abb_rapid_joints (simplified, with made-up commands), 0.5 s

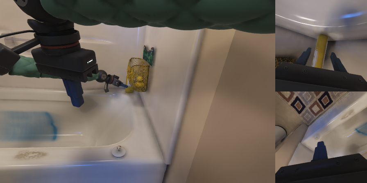R joints 90 29 -92 134 -106 87 -94, 524 42 264, 23 9 -97, -34 94 0, 0. L joints 60 40 -68 56 79 -13 -10, 1125 439 72, 88 -24 -41, 27 96 0, 65. Torso joints 409. Camera 374 -236 410, 76 54 -36, 61 -79 10
T_ROB_R: MoveAbsJ [90.2,28.7,-91.8,134.0,-105.7,87.4,-93.8], v10, fine, tool0;
T_ROB_R: g_MoveTo 0.0;
T_ROB_L: MoveAbsJ [59.8,40.3,-67.5,56.1,79.2,-13.1,-10.4], v10, fine, tool0;
T_ROB_L: g_MoveTo 65.4;
Set_torso [409.3];

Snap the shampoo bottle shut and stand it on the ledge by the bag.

T_ROB_R: MoveAbsJ [90.1,28.7,-91.8,133.9,-105.7,87.4,-93.9], v10, fine, tool0;
T_ROB_R: g_MoveTo 0.2;
T_ROB_L: MoveAbsJ [52.0,49.6,-59.8,74.4,55.2,-17.8,12.8], v200, fine, tool0;
